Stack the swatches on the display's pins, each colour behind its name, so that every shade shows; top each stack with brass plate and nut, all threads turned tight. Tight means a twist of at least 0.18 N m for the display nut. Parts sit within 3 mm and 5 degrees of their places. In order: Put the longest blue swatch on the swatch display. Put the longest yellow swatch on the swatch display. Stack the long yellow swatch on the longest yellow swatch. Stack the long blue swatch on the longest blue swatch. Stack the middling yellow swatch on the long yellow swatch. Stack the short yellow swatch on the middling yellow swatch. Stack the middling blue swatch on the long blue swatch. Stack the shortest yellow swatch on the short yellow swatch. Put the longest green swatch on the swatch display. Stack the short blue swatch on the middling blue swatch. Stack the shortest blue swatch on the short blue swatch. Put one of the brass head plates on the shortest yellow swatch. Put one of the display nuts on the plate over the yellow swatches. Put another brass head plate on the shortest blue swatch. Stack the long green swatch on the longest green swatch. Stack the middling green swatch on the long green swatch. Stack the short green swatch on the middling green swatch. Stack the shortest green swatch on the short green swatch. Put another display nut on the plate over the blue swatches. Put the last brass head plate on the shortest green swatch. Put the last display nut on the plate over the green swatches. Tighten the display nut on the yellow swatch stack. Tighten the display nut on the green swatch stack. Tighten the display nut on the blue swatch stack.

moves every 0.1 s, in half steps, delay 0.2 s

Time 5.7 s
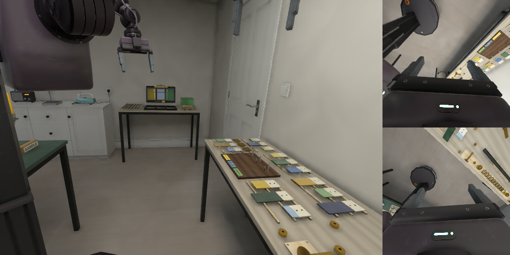C515 R539469365500600500579500439110e473402326 L443494446519596479580497560110e357419485

L500540523476422509500
L497544524474420512500
L495546527471420513500
L492548528471418513500
L488552528472416516500e479560520
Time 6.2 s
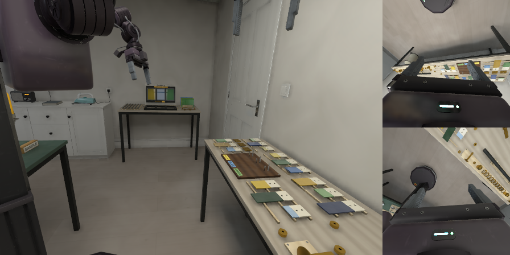C515 R539469365500600500579500439110e473402326 L444505453528593474519521596110e353432493

L483554527471416517500e479560515
L479556527470414519500e478556510
L476560528471414520500e473556509
L473560526471414520500
L467562524471414520500
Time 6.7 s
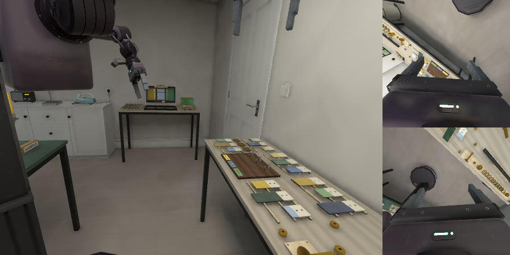C515 R539469365500600500579500439110e473402326 L441520461535590474442543570110e345448498

L462562524473414521500
L458562523473414521500
L453564520473416521500e467546496
L449564518475418522500e467542492
L446562516478418521500e467538489
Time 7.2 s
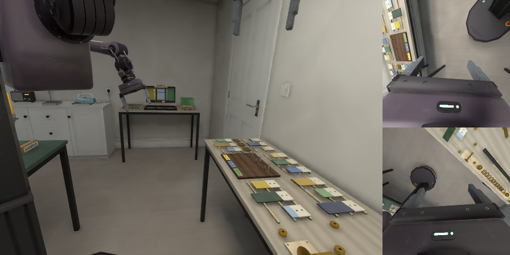C515 R539469365500600500579500439110e473402326 L433538468536591479407535491110e336461498

L442558514480420521500e468530487
L440558510482422522500e468530487
L438556509483424520500
L438552506486426519500
L436548505487430518500
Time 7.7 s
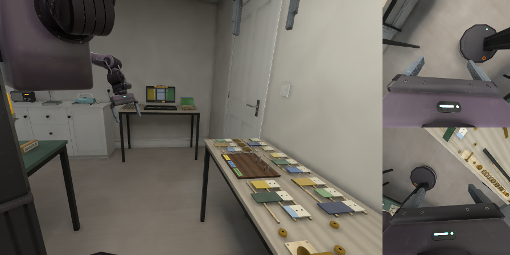C515 R539469365500600500579500439110e473402326 L418555472531594486438509422110e326471495

L435546503489434519500
L435542503491436518500
L436538501492438516500
L437534496495442516500e475514483
L439530496496446514500
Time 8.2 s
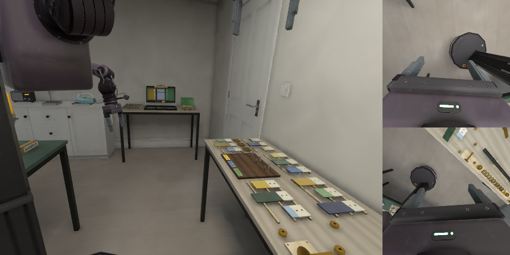C515 R539469365500600500579500439110e473402327 L401568474521597492499492400110e318475491

L443528498497450512500
L447524498499456513500
L448520497500460512500
L454516495501462510500
L458514496501466510500
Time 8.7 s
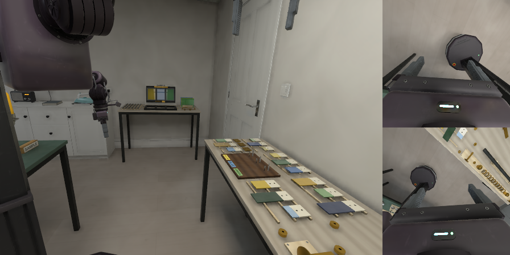C515 R539469365500600500579500439110e473402326 L385577474510599496549492413110e311476486

L461512495501472510500
L467510496500476507500
L474508496501482505500
L479506496502486504500
L485502498501490503500
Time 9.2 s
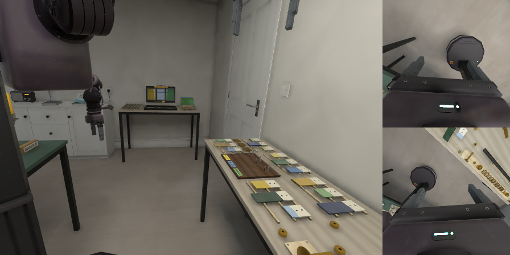C515 R539469365500600500579500439110e474402327 L374581473502600499573498432110e307476484

L491500499500494500500
L496500500
hold
hold
hold
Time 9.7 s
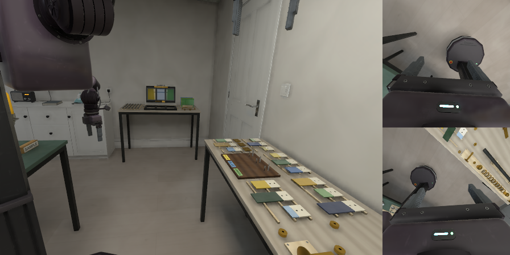C515 R539469365500600500579500439110e474402327 L371582473500600500579500438110e306476483

hold
hold
L498498496
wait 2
L498500499
hold
R499502495
R503510488500504500500
R507522474502508501500
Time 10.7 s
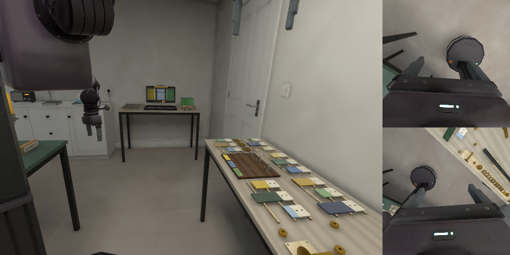C515 R539469365500600500579500439110e474402327 L371582472500600500579500438110e306475483

R513538459502510501500
R517554449502512501500
R516572444502516504500
R514592443502518504500
R510610445501516505500e530564450
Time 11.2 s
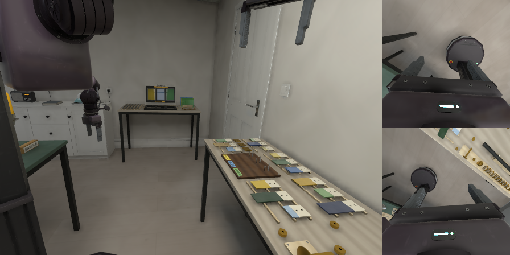C515 R542479356499600501573502432110e476407320 L371582472500600500579500438110e306475483

R501626456500516507500e535576454
R492642471499514506500e538584457
R480652490499510506500e540590466
R468656513499508509500e542598477
R458654535498504508500e542600488
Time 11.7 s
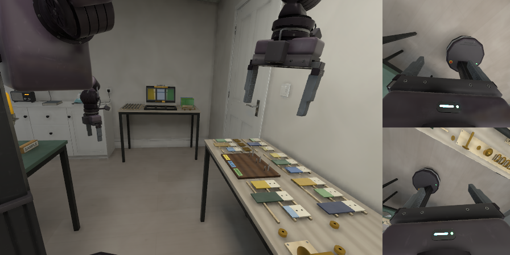C515 R543514344492600503562507422110e484425307 L371582472500600500579500438110e306476483

R451648554498498503500e543598503
R442636572499494502500e543596517
R435622584497490501500e543586529
R432606592498488499500e544580543
R433588590500486496500e537574546
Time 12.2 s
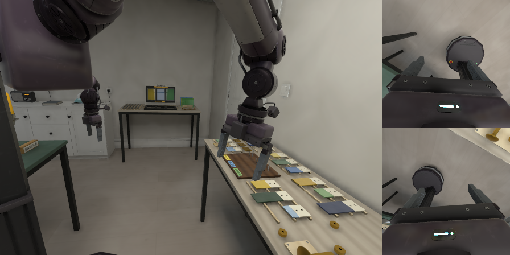C515 R531555358487599501562509422110e496452306 L371582472500600500579500438110e306475483

R437570588501484491500e533562550 Le503500502
R440556583501484491500e531552556
R448542581502486489500e529540560
R453534562502488489500e522532553
R462522552502488489500e516524543
